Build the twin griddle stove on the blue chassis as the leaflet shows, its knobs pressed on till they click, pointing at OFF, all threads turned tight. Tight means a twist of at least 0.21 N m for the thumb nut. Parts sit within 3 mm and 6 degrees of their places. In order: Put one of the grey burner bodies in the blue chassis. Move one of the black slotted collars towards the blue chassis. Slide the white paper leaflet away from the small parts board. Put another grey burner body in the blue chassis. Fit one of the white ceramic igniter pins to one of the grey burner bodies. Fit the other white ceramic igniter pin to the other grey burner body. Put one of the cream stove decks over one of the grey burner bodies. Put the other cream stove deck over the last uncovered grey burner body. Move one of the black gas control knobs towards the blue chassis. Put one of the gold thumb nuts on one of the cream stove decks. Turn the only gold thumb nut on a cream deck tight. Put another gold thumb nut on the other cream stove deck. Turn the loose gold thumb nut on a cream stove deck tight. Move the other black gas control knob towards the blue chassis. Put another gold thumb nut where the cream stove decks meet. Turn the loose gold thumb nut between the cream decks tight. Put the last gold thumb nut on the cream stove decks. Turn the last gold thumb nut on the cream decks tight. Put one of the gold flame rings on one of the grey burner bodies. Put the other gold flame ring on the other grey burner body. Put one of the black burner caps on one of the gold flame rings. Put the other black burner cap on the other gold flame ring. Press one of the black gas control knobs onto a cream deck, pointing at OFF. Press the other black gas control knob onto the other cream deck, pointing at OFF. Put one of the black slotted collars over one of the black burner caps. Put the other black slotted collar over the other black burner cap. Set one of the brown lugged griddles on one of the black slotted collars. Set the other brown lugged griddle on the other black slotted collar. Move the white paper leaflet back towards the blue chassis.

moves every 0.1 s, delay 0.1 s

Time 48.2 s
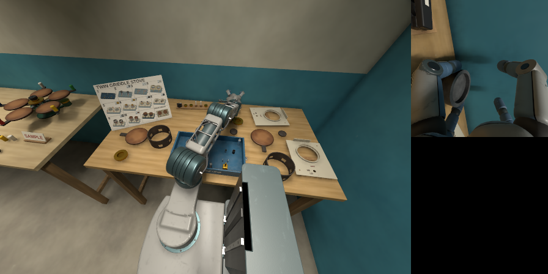C549 R555654487520534592574434508102t500438657i559500658m500559657r437500658e515598369 E417549

Rt500510500i492500500m500491500r509500500
Rt500512499i489500499m500488499r514500499
hold
Rr514500499
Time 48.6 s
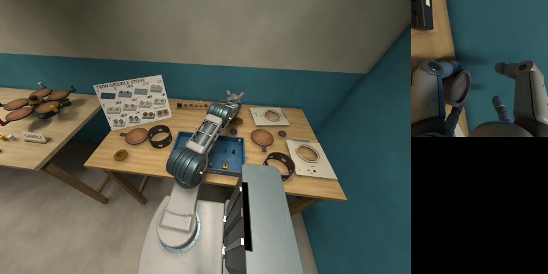C549 R555654487520534592574434509089t500441657i550500657m500549657r438500658e515599369 E417549

Rt500506500i500500499m500501500r511500500
R501498499t500504500i504500501m500505501r508500500
Rt500503500i507500501m500507501r506500500
Rt500502500i507500501m500507501r505500500
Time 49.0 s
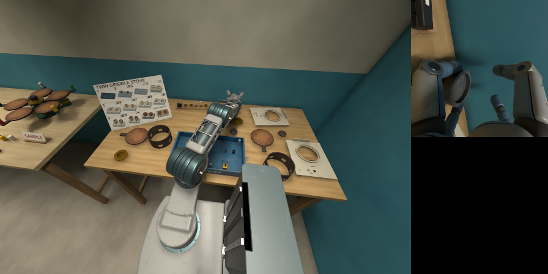C549 R555654487520534592574434508090t500441657i551500657m500550657r438500658e515598369 E417549

Rt500504500i503500500m500502500r507500500
Rt500508499i496500499m500496499r512500499
Rt500509499i493500499m500493499r514500499
R499494498t500512499i490500499m500491499r517500499
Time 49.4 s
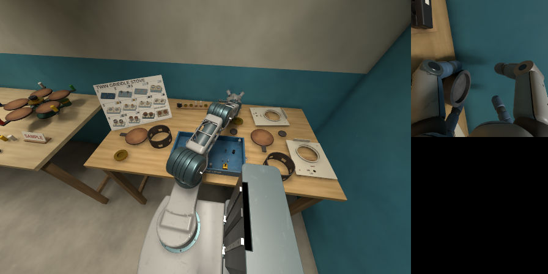C549 R555654487520534592574434508089t500441657i551500657m500550657r438500658e515598369 E417549

R497485493499501500500t500511499i494500499
R492479481499504501500t500508500i499500500m500499500r513500499
R485479465498508501500t500506500i504500501m500504501r511500500
R480484455497513501500t500505500i507500501m500506501r509500500
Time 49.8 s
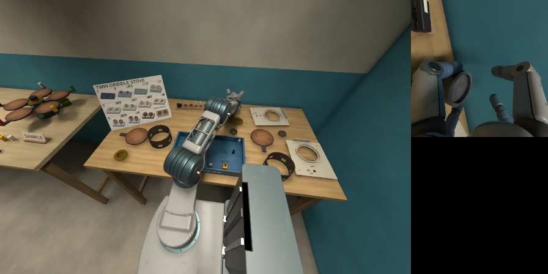C549 R552647479525536590575434505085t500442657i546500657m500546657r438500658e509585366 E417549

R478489452497516501500t500504500i507500501m500506501r507500500
R479494455497518500500m500505500
R482497458498519500500
R482498458500519499500t500507499i497500499m500497499r513501499
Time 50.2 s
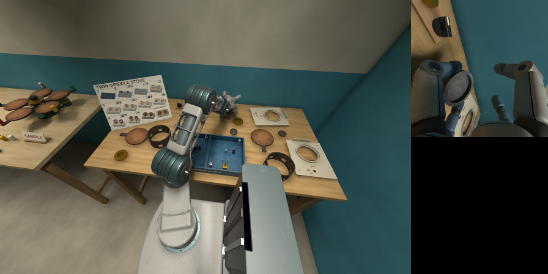C549 R545644460545539581575435489091t500442658i553500657m500552657r438500658e491571360 E417549

R480500453501519499500t500510499i492500499m500492499r516501499
R479504452502517498500t500499500i504500500m500504500r501500500
R481508455502513498500
R487509468501509498500m500508501
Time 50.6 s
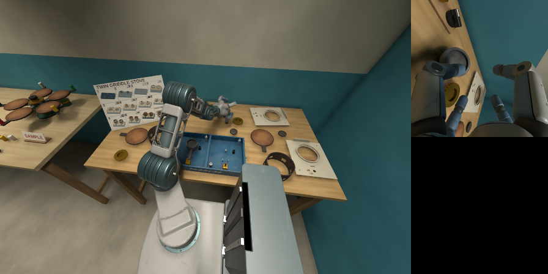C549 R537645441562535570570434472087t500446657i553500657m500552657r447500658e474567356 E417549

R495506484
R499503496
hold
hold
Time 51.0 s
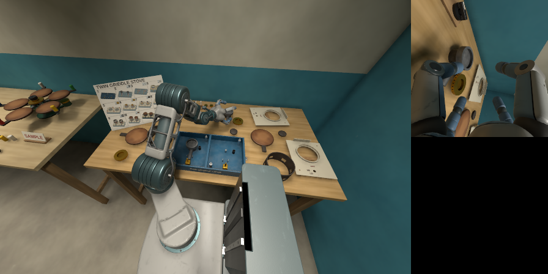C549 R536646437565534568568434469092t500444657i556500657m500556658r445500658e471568355 E417549

R496490501498499501500t500498500i502500500m500502500r497500500
R492482503496498501500t500494500i506500500m500506500r494500500
R483482506490496503500
R474490510484494505500i504500500
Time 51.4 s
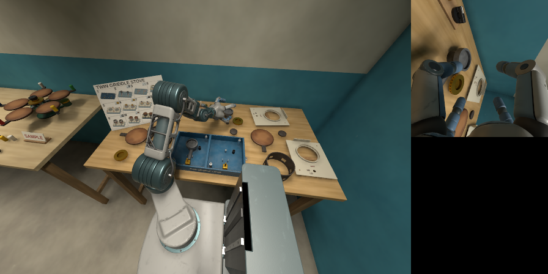C549 R532641438562541567570433475101t500440657i560500657m500560658r440500658e469563352 E417549

R472495512480491507500t500499500
R474500510479490508500
R475502510480488508500
R472504511481488508500
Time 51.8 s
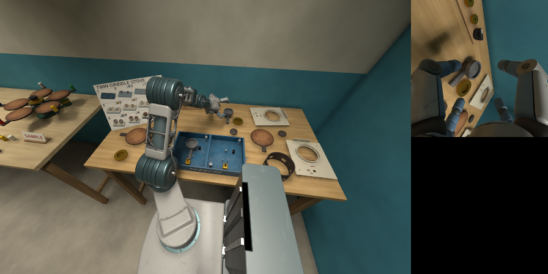C549 R520641443548564560578437505104t500439657i561500657m500561658r439500658e468559349 E417549

R471504511485490507500
R472504510490493506500
R483503506495496503500
hold
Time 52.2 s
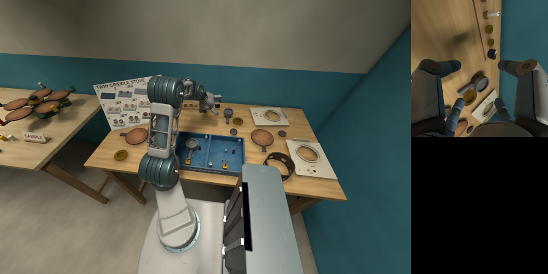C549 R510643446537577553581445523104t500439657i561500657m500561658r439500658e468559351 E417549

R500500500
hold
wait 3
R500501500
hold
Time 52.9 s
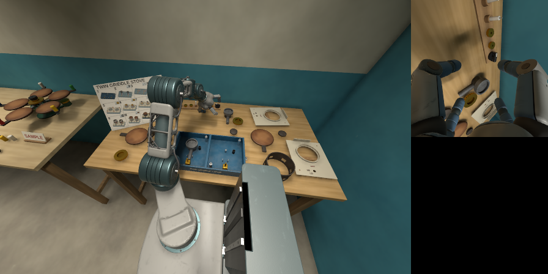C549 R510643446536577553581446523104t500439657i561500657m500561658r439500658e468560351 E417549

hold
hold
B498500495
B492500482
